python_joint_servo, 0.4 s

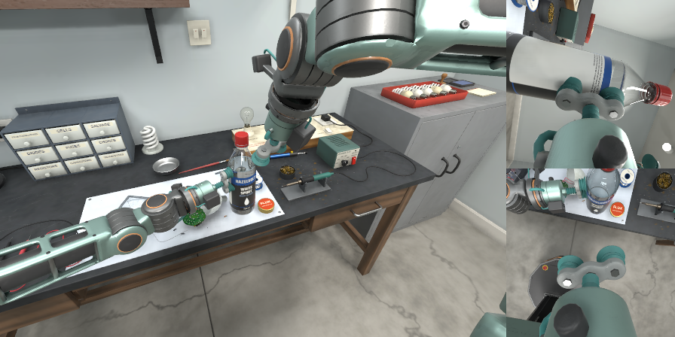R joints 163 32 60 114 67 -37 145, 454 -182 325, 39 7 -92, 42 -90 11, 40. L joints 88 20 78 92 -13 -1 -2, 603 -143 159, 30 -95 1, 0 1 100, 0. Torso joints 495. Camera 133 -30 550, 75 -28 -59, -35 -94 0
right.servo_j([2.839, 0.559, 1.045, 1.997, 1.173, -0.654, 2.523])
right.gripper.move(0.040)
left.servo_j([1.540, 0.349, 1.354, 1.604, -0.234, -0.013, -0.031])
left.gripper.move(0.000)
torso.move(0.495)

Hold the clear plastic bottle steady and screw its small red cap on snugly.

left.servo_j([1.649, 0.333, 1.397, 1.510, -0.162, -0.091, 0.090])
